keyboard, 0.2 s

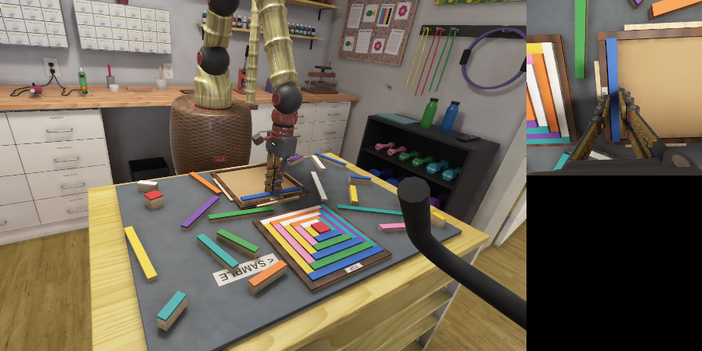R 72 415 767, -2 100 -2, -50 1 86, 18. Base. Camera 1322, 4 44 90, 100 -9 0

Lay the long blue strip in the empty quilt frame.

> d2 f2 w1 x6
